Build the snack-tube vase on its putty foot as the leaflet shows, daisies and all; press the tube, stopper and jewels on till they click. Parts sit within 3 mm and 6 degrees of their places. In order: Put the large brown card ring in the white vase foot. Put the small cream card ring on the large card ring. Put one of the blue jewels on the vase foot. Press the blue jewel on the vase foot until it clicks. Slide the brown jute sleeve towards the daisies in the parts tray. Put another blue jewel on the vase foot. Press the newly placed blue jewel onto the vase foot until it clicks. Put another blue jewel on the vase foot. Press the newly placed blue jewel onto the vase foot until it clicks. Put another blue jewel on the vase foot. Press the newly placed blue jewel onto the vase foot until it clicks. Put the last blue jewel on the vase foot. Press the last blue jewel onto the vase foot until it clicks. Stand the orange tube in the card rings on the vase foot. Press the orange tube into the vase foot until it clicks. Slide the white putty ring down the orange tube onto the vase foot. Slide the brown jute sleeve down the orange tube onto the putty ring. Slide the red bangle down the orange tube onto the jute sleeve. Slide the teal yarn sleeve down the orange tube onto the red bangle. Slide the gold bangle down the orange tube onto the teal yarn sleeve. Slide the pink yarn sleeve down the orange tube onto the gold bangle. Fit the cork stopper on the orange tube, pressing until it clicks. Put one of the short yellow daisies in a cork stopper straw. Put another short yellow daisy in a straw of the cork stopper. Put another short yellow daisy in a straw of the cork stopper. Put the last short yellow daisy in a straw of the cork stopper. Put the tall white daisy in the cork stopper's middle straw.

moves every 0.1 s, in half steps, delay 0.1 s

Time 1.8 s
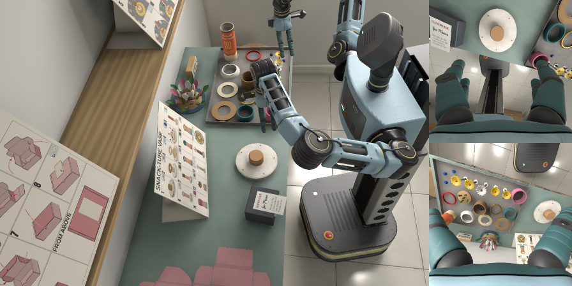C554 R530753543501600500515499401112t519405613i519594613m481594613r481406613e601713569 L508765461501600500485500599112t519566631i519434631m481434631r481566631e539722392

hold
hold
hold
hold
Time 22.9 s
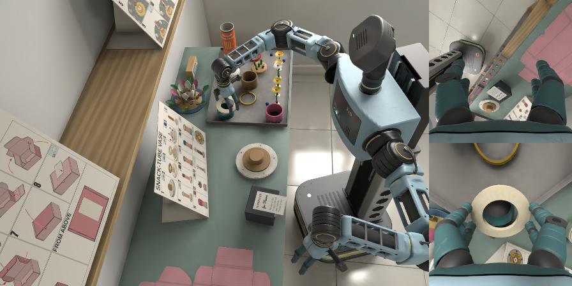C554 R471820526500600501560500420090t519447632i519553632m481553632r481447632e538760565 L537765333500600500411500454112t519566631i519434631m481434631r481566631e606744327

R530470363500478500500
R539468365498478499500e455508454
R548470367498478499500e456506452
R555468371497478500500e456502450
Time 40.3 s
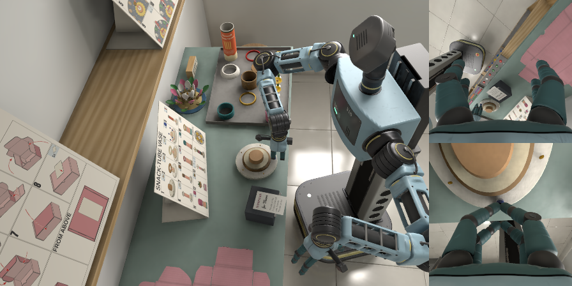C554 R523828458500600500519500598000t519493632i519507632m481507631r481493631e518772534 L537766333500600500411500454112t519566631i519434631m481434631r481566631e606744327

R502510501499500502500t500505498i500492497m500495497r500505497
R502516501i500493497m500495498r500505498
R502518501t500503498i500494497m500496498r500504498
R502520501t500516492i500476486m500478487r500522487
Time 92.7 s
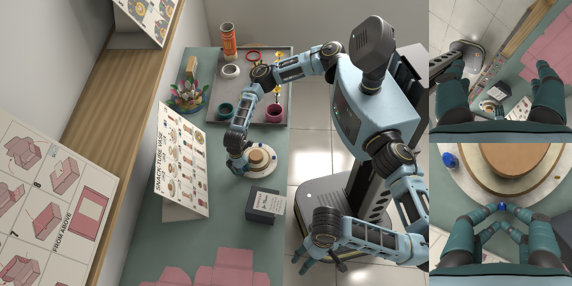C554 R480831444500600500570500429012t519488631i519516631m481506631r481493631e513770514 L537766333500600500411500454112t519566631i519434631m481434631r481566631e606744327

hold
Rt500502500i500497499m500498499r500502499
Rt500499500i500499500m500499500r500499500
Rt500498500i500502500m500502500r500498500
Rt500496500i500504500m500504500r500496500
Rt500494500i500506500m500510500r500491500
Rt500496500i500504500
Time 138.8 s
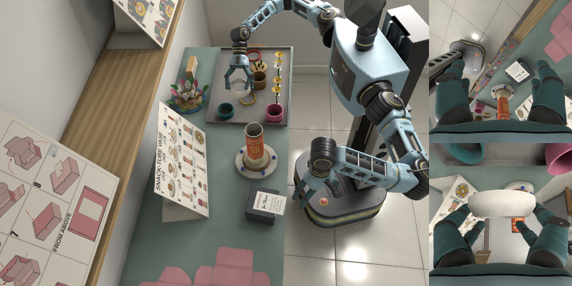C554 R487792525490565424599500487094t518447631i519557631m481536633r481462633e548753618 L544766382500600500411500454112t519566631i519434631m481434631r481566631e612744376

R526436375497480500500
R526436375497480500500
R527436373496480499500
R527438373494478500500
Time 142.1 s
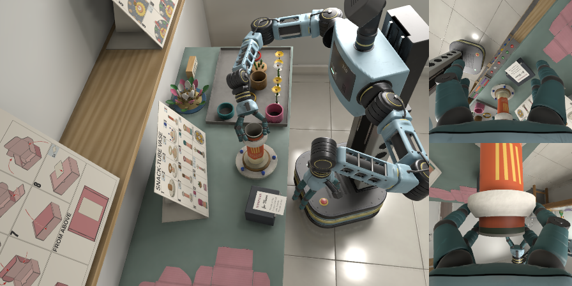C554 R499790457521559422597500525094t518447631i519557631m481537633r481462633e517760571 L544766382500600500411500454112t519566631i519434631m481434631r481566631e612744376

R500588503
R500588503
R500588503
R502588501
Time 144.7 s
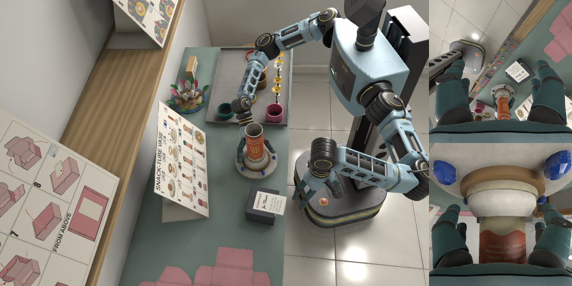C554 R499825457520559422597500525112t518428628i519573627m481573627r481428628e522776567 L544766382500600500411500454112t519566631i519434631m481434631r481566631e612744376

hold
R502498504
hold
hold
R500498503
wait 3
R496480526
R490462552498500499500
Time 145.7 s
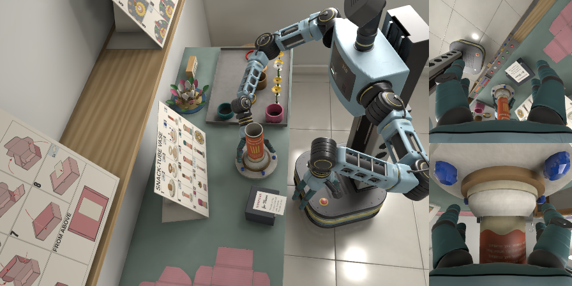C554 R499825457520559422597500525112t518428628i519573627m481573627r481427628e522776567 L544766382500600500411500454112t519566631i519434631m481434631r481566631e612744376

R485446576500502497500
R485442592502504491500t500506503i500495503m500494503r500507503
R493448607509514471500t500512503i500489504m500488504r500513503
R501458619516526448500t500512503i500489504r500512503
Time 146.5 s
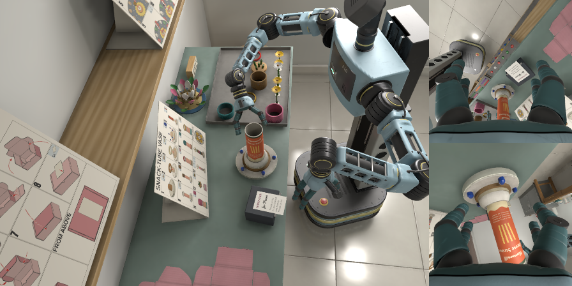C554 R497812487525560424594465503103t518441631i519560631m481560631r481441631e526767592 L544766382500600500411500454112t519566631i519434631m481434631r481566631e612744376

R520490615532544422500t501500500i500498500m500498500r500501500
R519490613535544422500t500507501i500488502m500488502r500512502
R520492612535544422500t500501500i500499500m500499500r500501500
R520492612536544423500t500507500i500490501m500491501r500510501
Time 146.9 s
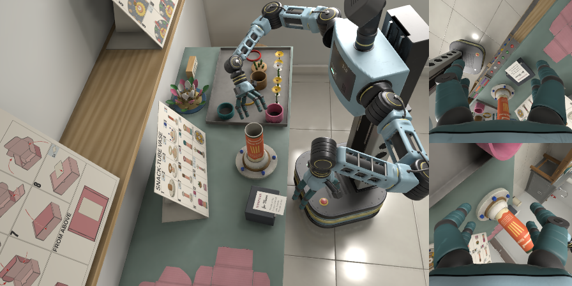C554 R500810506532561427567431472094t519445631i519555631m481555631r481446631e532762603 L544766382500600500411500454112t519566631i519434631m481434631r481566631e612744376

R520492612538544425500t500498499i500503499m500503499r500496499
R520492612541542424500
R520492612542542426500
R520492612544542427500t500498500
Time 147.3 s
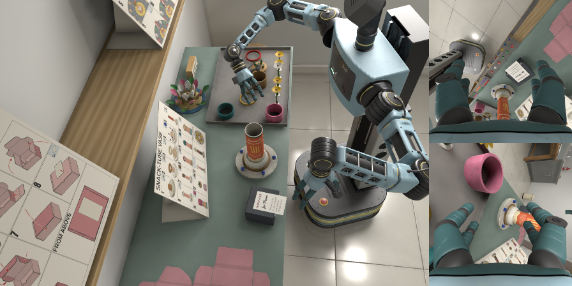C554 R503808527541560431516421441089t518447631i519552631m481552631r481448632e540757612 L544766382500600500411500454112t519566631i519434631m481434631r481566631e612744376

R520492612545544428500
R520492612547544430500
R520496612547544430500
R520498612548542431500
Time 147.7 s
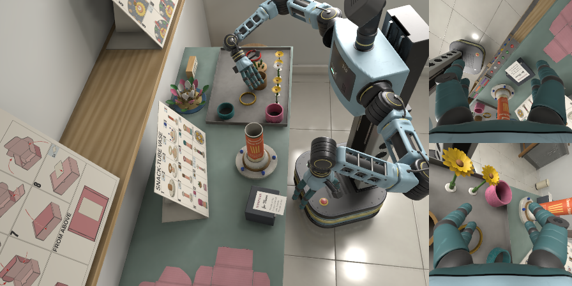C554 R506807543547559435475438426092t518446631i519554631m481554631r481446631e545755616 L544766382500600500411500454112t519566631i519434631m481434631r481566631e612744376

R520506609551542431500
R520514606550540435500
R515526587543532447500
R514534564531524461500e494502498
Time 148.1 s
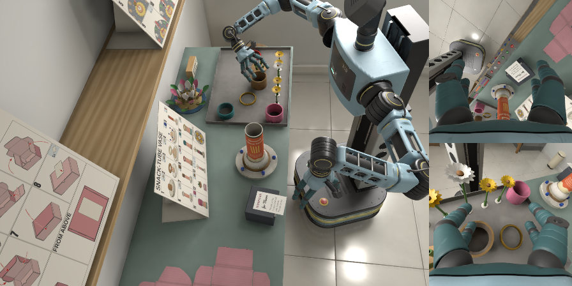C554 R509808562554557438438477425092t518446631i519554631m481554631r481446631e549754619 L544765382500600500411500454112t519566631i519434631m481434631r481566631e612744376

R509528536519512477500e491500495
R506516518
hold
R503500503501500498500
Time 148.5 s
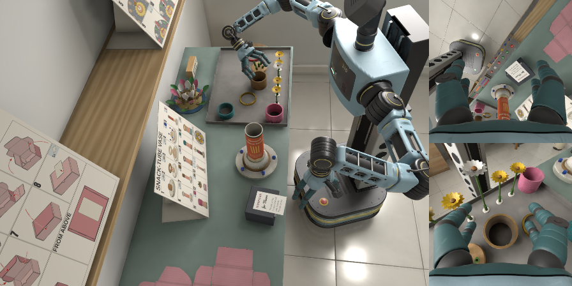C554 R511812570558556440429499430092t518446631i519554631m481554631r481446631e549754619 L544765382500600500411500454112t519566631i519434631m481434631r481566631e612744376

R503500500
hold
R501508498
R500524497
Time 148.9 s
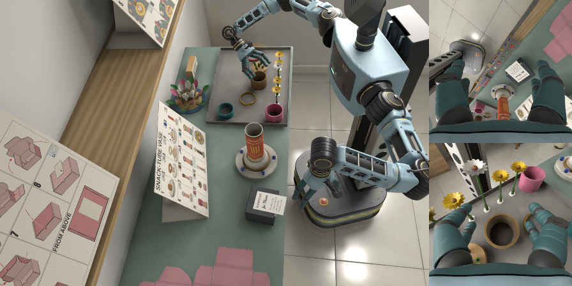C554 R511813570558556441429500430092t518446631i519554631m481554631r481446631e549754619 L544765382500600500411500454112t519566631i519434631m481434631r481566631e612744376

R500536497
R500544497
R501540498
R503534500
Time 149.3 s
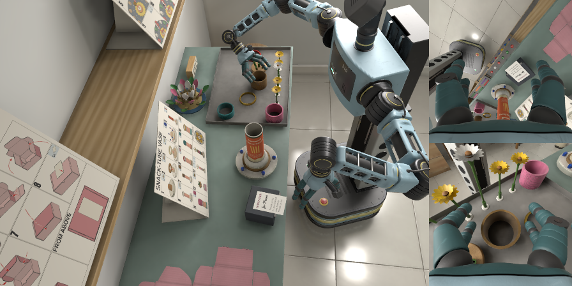C554 R511818570558555441429500430092t518446631i519554631m481554631r481446631e547755617 L544765382500600500411500454112t519566631i519434631m481434631r481566631e612744376

R503524500
hold
hold
hold
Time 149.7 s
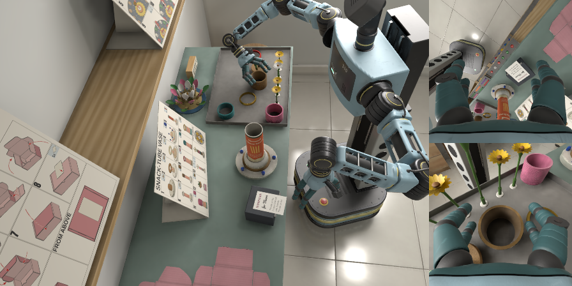C554 R511822570558556441429500430092t518446631i519554631m481554631r481446631e546757616 L544765382500600500411500454112t519566631i519434631m481434631r481566631e612744376

Rt500512500i500488500m500488500r500511500
hold
Rt500511500i500489500r500511500
Rt500502500i500496500m500496500r500505500
Rt500503500i500493500m500490500r500510500
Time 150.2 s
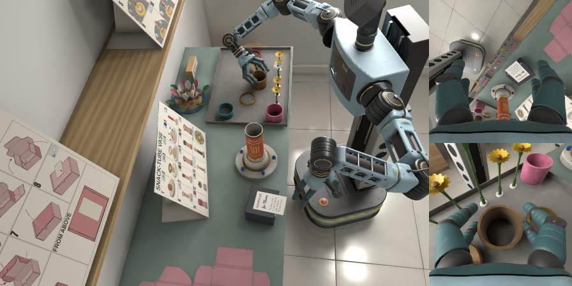C554 R511823570558556441429500430071t518457631i519544631m481546631r481453631e546757616 L544765382500600500411500454112t519566631i519434631m481434631r481566631e612744376

Rt500506500i500488500m500484500r500516500
hold
hold
Rt500496500i500507500m500496500r500505500
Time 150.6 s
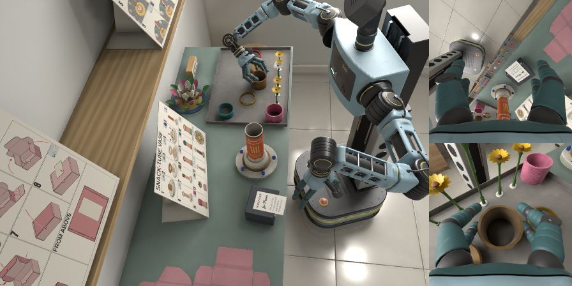C554 R511822570558556441429500430054t519463631i519533631m481545631r481454631e546757616 L544765382500600500411500454112t519566631i519434631m481434631r481566631e612744376

Rm500495500
Rt500496500r500506500
Rm500493500r500508500
Rm500492500
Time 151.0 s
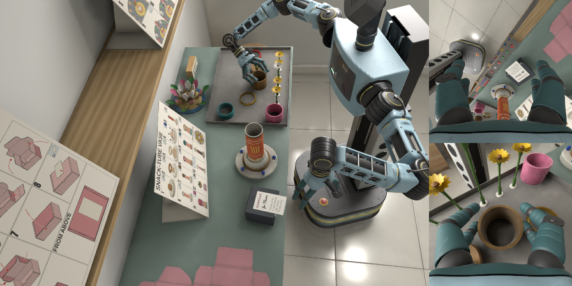C554 R511822569558556441429500430066t518459631i519541631m481546631r481455631e546757616 L544765382500600500411500454112t519566631i519434631m481434631r481566631e612744376

Rm500491500r500509500
Rr500510500
Rm500490499r500511499
Rm500489499r500512499
Rm500488499r500512499
Rm500487500r500513500
Rm500486500
Rr500514500
Rm500485500r500515500
Rm500484500r500516500
R501496498
R501480498m500483500r500517499
R501462496497498503500r500518499
R500452484489490517500m500482499
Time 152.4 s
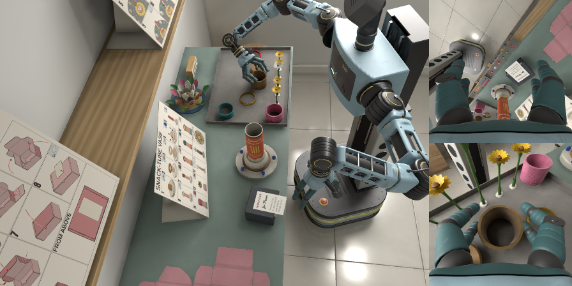C554 R511822569558556441429500430066t518459631i519541631m481545631r481455631e546757616 L544765382500600500411500454112t519566631i519434631m481434631r481566631e612744376

R501450472477480530500m500481499r500519499
R498450456465470547500r500520499
R497452445459464557500m500480499
R497452439455458565500m500479499r500521499
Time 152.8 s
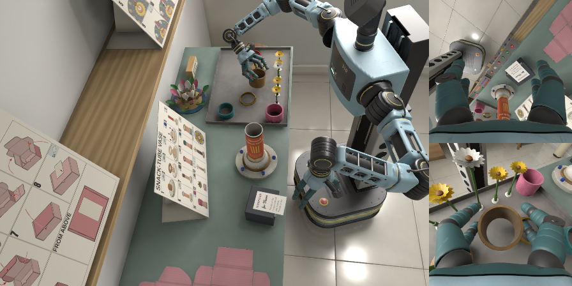C554 R510814565555558440437482425066t518459631i519541631m481545631r481455631e549754618 L544765382500600500411500454112t519566631i519434631m481434631r481566631e612744376

R495454438454456566500r500522499
R495456438456456567500m500478499
R495456438457456569500m500478498r500523498
R496458436460454568500m500477498
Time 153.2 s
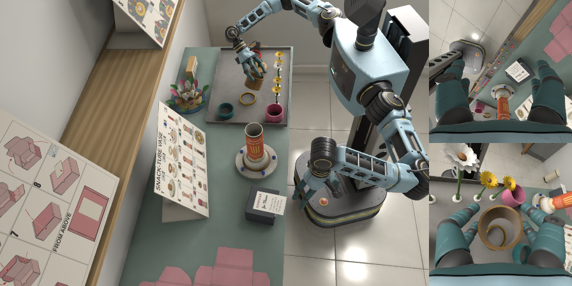C554 R509806555548562437471444422066t518459631i519541631m481545631r481455631e550753620 L544765382500600500411500454112t519566631i519434631m481434631r481566631e612744376

R496458436460454568500m500476498r500524498
R498458438463452568500r500525498
R497458439464452570500m500475498
R497458439466452571500m500475497r500526497e490488497
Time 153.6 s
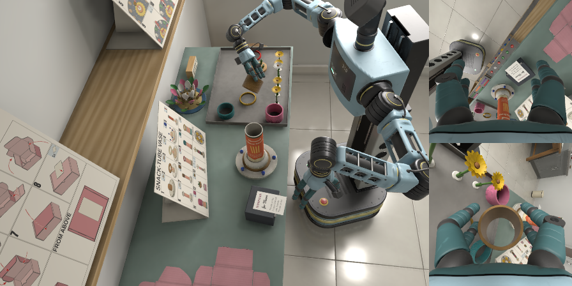C554 R508800544540565435517425436066t518459631i519541631m481545631r481455631e550752620 L544765382500600500411500454112t519566631i519434631m481434631r481566631e612744376

R496460436467452572500m500474497e490490494
R496460436469452571500r500527497
R496460436470452572500m500473497
R497460439473450572500r500528496
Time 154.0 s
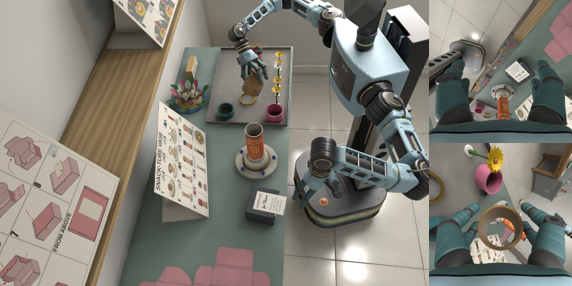C554 R507793533531567433563432462066t518459631i519541631m481545631r481455631e549751619 L544765382500600500411500454112t519566631i519434631m481434631r481566631e612744376

R498458438475450573500m500472497
R497460439476450574500m500472496r500529496
R495458438476450574500m500471496r500529496
R495460438479450574500r500530496
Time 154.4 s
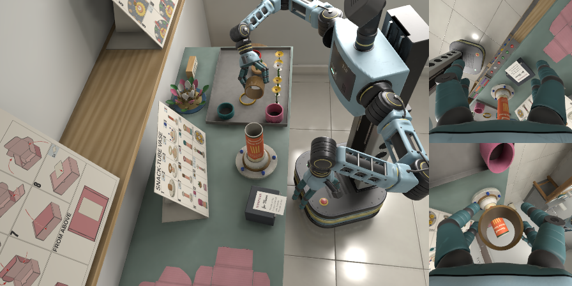C554 R505786521522568430594467498066t518459631i519541631m481545631r481456631e544751616 L544766382500600500411500454112t519566631i519434631m481434631r481566631e612744376

R496460436482450574500m500470496
R498460438483450575500r500531495
R498458438485450576500m500469495
R497460439486450578500r500532495e470488474
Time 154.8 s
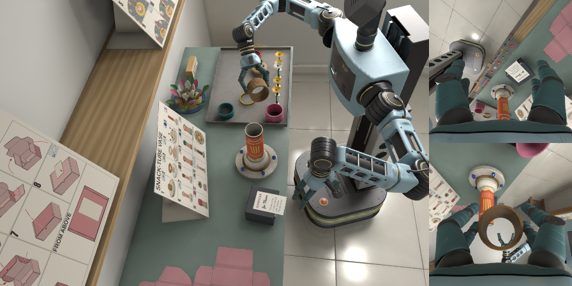C554 R504780512515568429597505525066t518459631i519541631m481544631r481456631e540750613 L544766382500600500411500454112t519566631i519434631m481434631r481566631e612744376

R497458439488450576500m500468495e471488473
R497460439490452576500r500533495
R495460438492452577500m500467495r500533494
R495460438493452579500m500467494r500534494
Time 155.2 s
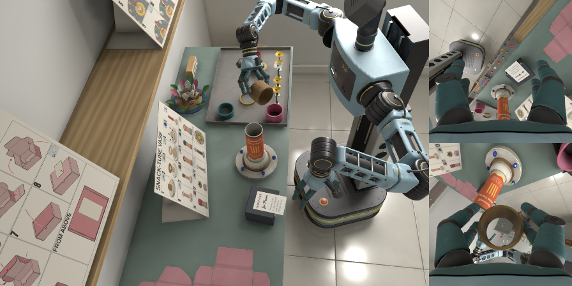C554 R503773501506568427574547549066t518459631i519541631m481544631r481456631e535749608 L544765382500600500411500454112t519566631i519434631m481434631r481566631e612744376

R497460439495452577500m500466494
R497458439498452577500
R497458439499452578500m500465494r500535494
R498460438502452578500m500465493r500535493
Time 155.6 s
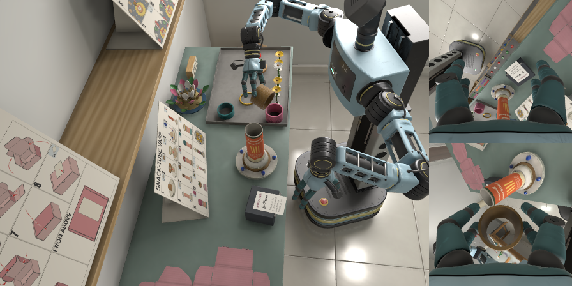C554 R502767490497566425529572563066t518459631i519541631m481544631r481456631e529747601 L544766382500600500411500454112t519566631i519434631m481434631r481566631e612744376

R498460438502452578500m500464493r500536493
R498462438503454579500
R497464439506454579500m500463493r500537493
R497466439508454580500e478476452
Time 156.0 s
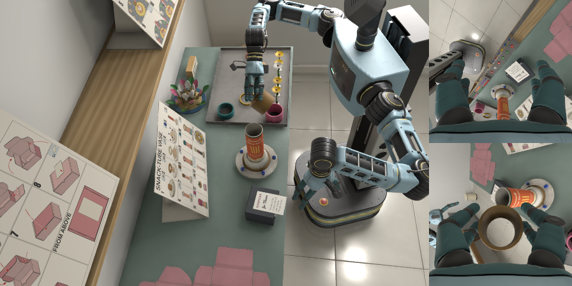C554 R501760479488564424477572565066t518459631i519541631m481544631r481456631e524745593 L544766382500600500411500454112t519566631i519434631m481434631r481566631e612744376

R497470439509456579500m500463492r500538492
R495476438511456580500m500462492
R495482441512456579500
R495494441515458578500m500461492r500539492
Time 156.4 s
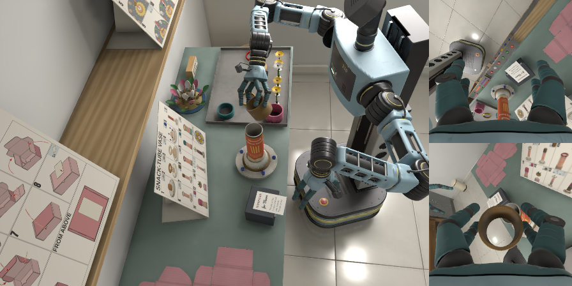C554 R499755467479561423427543554066t518459631i519541631m481544631r481456631e519740582 L544766382500600500411500454112t519566631i519434631m481434631r481566631e612744376

R497510445514462573500
R498532459512472557500m500461491r500539491
R499546473506480539500m500460491r500540491
R502540488503490521500
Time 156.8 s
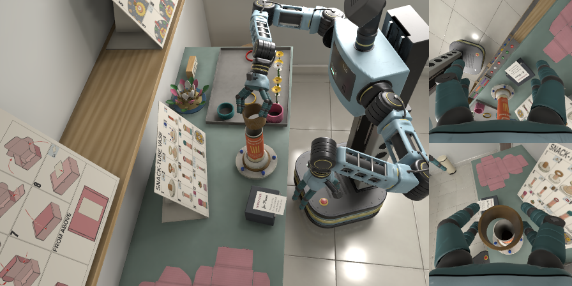C554 R498756458473558423409509539066t518459631i519541631m481544631r481456631e518740576 L544766382500600500411500454112t519566631i519434631m481434631r481566631e612744376

hold
Rm500459491r500541491
hold
hold
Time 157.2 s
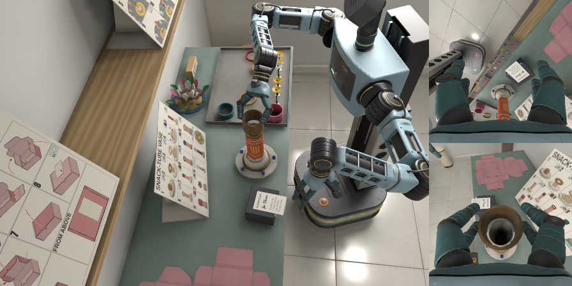C554 R498761457471556422406500535066t518459631i519541631m481544631r481456631e517742575 L544766382500600500411500454112t519566631i519434631m481434631r481566631e612744376

hold
Rm500458491r500542491
R500498506
Rm500458490r500542490
Rr500543490
hold
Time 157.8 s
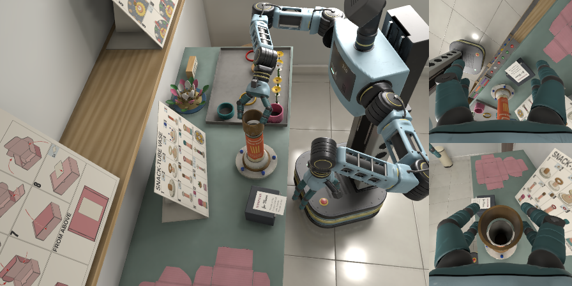C554 R498761457471556423406500535066t518459631i519541631m481544631r481456631e517742575 L544766382500600500411500454112t519566631i519434631m481434631r481566631e612744376

Rm500457490
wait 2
R502508501502500501500
R502516501504500501500
R503520500
R502522501
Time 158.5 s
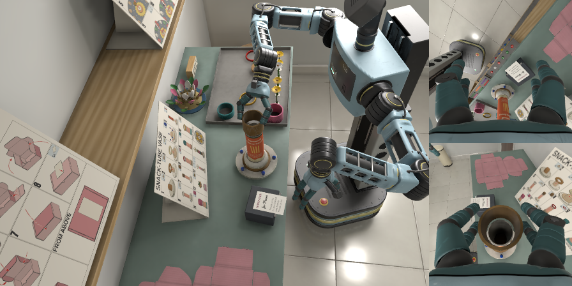C554 R498763457471557423406499535066t518459631i519541631m481544631r481456631e517742575 L544766382500600500411500454112t519566631i519434631m481434631r481566631e612744376

R503528503
R502538504
R502556504e499524504
R500570503e499530502
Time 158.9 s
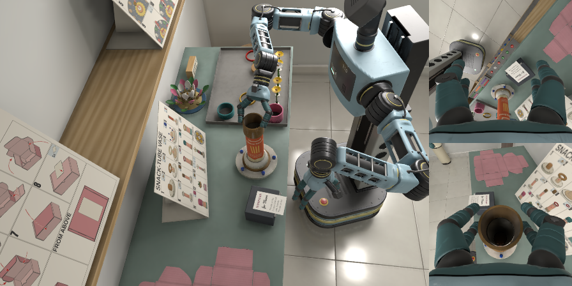C554 R498767457471558424406499535066t518459631i519541631m481544631r481456631e517744575 L544766382500600500411500454112t519566631i519434631m481434631r481566631e612744376

R502582501e500536503
R502588501
R500590503
R502592504
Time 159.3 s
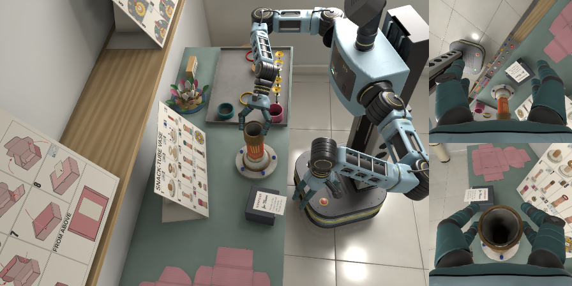C554 R498780457471557424406499535066t518459631i519541631m481544631r481456631e517750575 L544766382500600500411500454112t519566631i519434631m481434631r481566631e612744376

R502592504r500544490
R503592503
R503588503
R503580503
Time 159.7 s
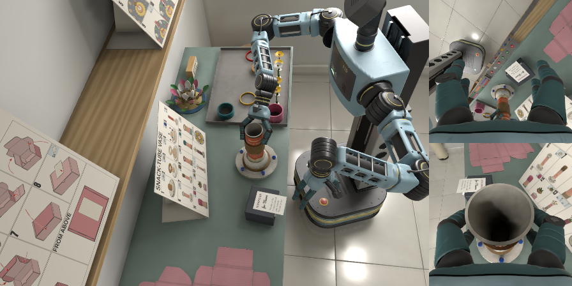C554 R498796457471557424406499535066t518459631i519541631m481544631r481455631e518758575 L544766382500600500411500454112t519566631i519434631m481434631r481566631e612744376

R503562503
R503542503
R500522503
hold
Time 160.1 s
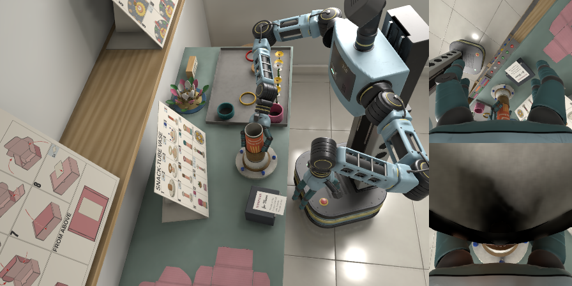C554 R498807457471558424406499535066t518459631i519541631m481544631r481455631e519765575 L544766382500600500411500454112t519566631i519434631m481434631r481566631e612744376

hold
hold
hold
Rt500487500i500514500m500468498r500533498
Rt500478500i500522500m500478504r500524504
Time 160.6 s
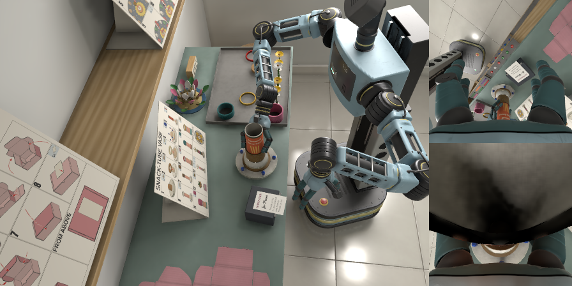C554 R498809457471558424406499535067t518458631i519541631m481544631r481455631e519766575 L544766382500600500411500454112t519566631i519434631m481434631r481566631e612744376

Rm500481505r500520505
Rm500485505r500517505
Rm500488503r500514503
Rm500492502r500511502
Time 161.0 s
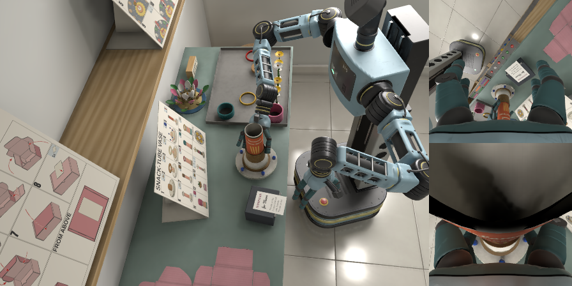C554 R498808457471558424406499535109t518437631i519562632m481545636r481454636e519766575 L544765382500600500411500454112t519566631i519434631m481434631r481566631e612744376

Rm500495501r500507501
Rm500498500r500504501
Rm500502499r500501500
Rm500505499r500498499
Rm500508498r500495498
Rm500511496r500492497
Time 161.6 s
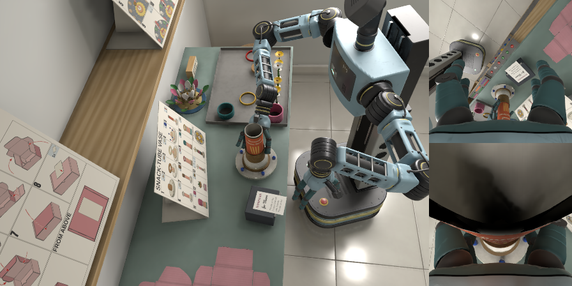C554 R498808457471558424406499535110t518437631i519563631m481548636r481452636e519766575 L544766382500600500411500454112t519566631i519434631m481434631r481566631e612744376

R505496507m500512496r500488496
R512482526m500510497r500489497
R519466548m500506498r500491497
R525450569498502496500e513464569
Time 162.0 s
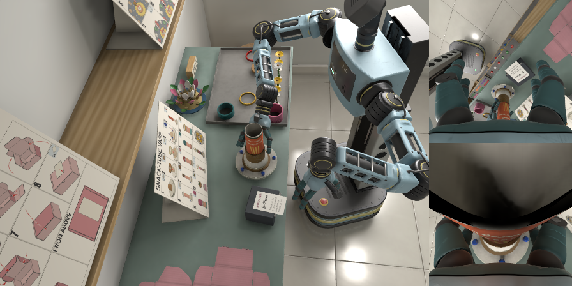C554 R499808458471558424406499535110t518437631i519563631m481560632r481442633e520766576 L544766382500600500411500454112t519566631i519434631m481434631r481566631e612744376

R529446583495506490500t500505500i500496500m500497499r500502499
R526452593489520472500
R519466598483532452500i500496500m500496500r500504500
R512480597478542436500t500504500i500496500m500496500r500504500
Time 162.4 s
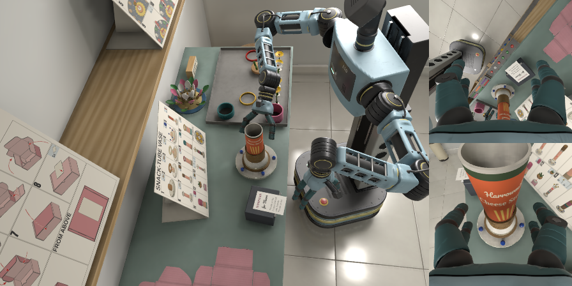C554 R503800470470557423408505539104t518440631i519560632m481560631r481440631e523761589 L544766382500600500411500454112t519566631i519434631m481434631r481566631e612744376

R510488593474548428500i500496501m500495501r500504501
R506492589473550427500t500513502i500481503m500480503r500520503
R504496585474550425500t500504501i500494501m500493501r500507501
R504496582476550427500t500512501i500481501m500482501r500519501
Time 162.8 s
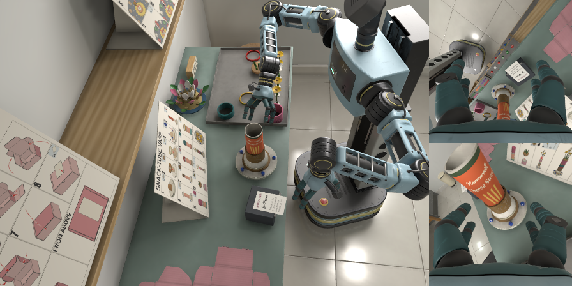C554 R504797486472558423431543557092t518446632i519554633m481553632r481446632e533761604 L544766382500600500411500454112t519566631i519434631m481434631r481566631e612744376

R503498579476550427500t500494499i500508498m500509498r500491498
R503500579476550427500m500510498r500490498
R502500578476550427500
R501500579477550425500i500506498
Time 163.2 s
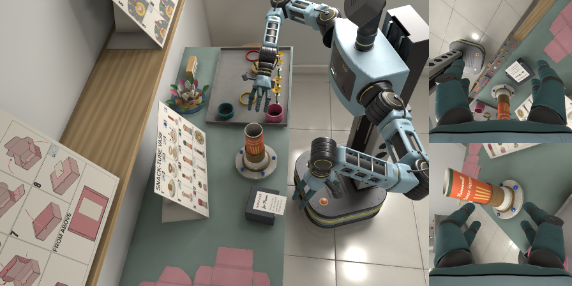C554 R505797499474558423474573563086t518448632i519550633m481549633r481451633e543759614 L544766382500600500411500454112t519566631i519434631m481434631r481566631e612744376

R502500578477552425500t500499499
R502500578477552425500
R502500578479550427500
R500500577479550427500
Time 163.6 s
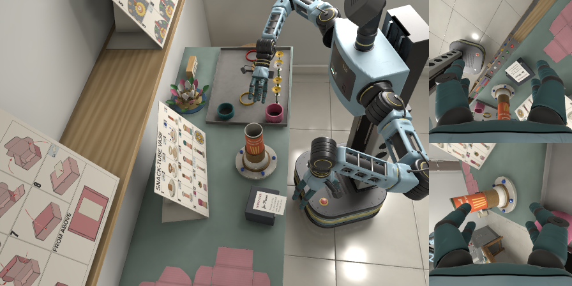C554 R505797514476558422532580551095t518444631i519555631m481555631r481445631e557753623 L544766382500600500411500454112t519566631i519434631m481434631r481566631e612744376

R500500577479550427500
R500500577479550427500
R500500577480550425500
R500500577481550426500
